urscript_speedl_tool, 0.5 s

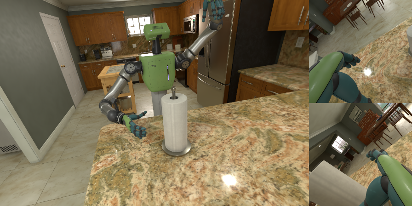R -73 382 601, 100 1 3, 3 -2 -100, 96, tips 15 -36 106, 21 130 107, 4 131 108, -12 130 105, -30 123 86. L 313 -40 925, 0 100 0, -27 0 96, 96, tips 15 12 123, 21 -106 124, 4 -106 125, -13 -107 122, -28 -104 102. Camera 1483, -4 44 90, 100 10 0

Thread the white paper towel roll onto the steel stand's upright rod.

speedl(in_tool([0.009, -0.001, -0.023, 0.00, 0.00, 0.00]), a=5) # right
rq_move(0) # right
set_thumb([0.000, 0.000, 0.000]) # right
set_index([0.000, 0.000, 0.000]) # right
set_middle([0.000, 0.000, 0.000]) # right
set_ring([0.000, 0.000, 0.000]) # right
set_little([0.000, 0.000, 0.000]) # right
speedl(in_tool([0.000, 0.000, 0.000, 0.00, 0.00, 0.00]), a=5) # left
rq_move(0) # left
set_thumb([0.000, 0.000, 0.000]) # left
set_index([0.000, 0.000, 0.000]) # left
set_middle([0.000, 0.000, 0.000]) # left
set_ring([0.000, 0.000, 0.000]) # left
set_little([0.000, 0.000, 0.000]) # left
